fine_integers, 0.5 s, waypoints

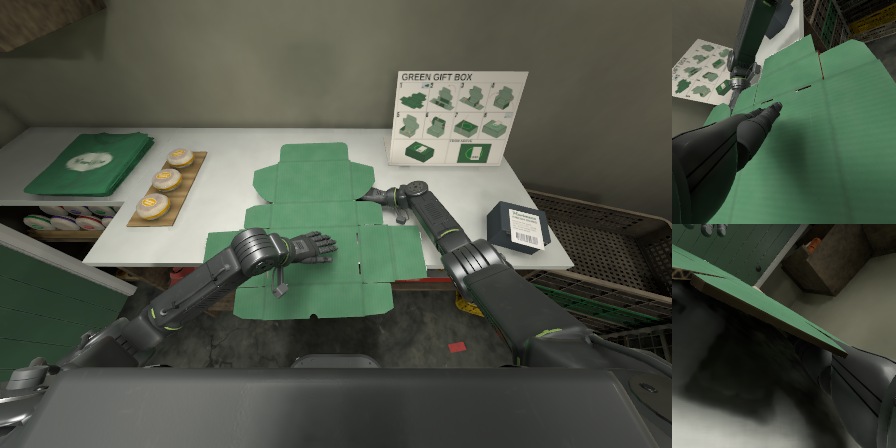R 609 -75 792, 11 47 -88, 29 83 48, 25, tips 46 87 63, 22 120 82, 4 129 86, -15 121 82, -33 101 74. L 380 76 852, 11 9 -99, -54 84 1, 24, tips 46 -87 63, 22 -120 81, 3 -128 86, -15 -121 82, -33 -103 71. Base. Head 0 55. Camera 125 0 1397, 57 0 -82, 0 -100 0
60924,-7498,79170,4824,29747,7758,2494,4621,8709,6258,2242,12031,8151,395,12896,8578,-1468,12140,8167,-3318,10115,7427,38024,7583,85174,-8529,28911,796,2446,4647,-8736,6255,2233,-12039,8136,313,-12844,8604,-1477,-12116,8204,-3335,-10305,7124,0,0,0,1,9601

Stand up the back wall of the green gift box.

60925,-7499,79180,4821,29758,7759,2530,4622,8706,6260,2247,12045,8108,389,12910,8563,-1467,12173,8121,-3385,10288,7168,41034,4678,85834,-8604,28672,812,2479,4665,-8777,6281,2233,-12062,8085,336,-12813,8645,-1481,-12115,8204,-3338,-10313,7116,10,-1,3,-6,9598
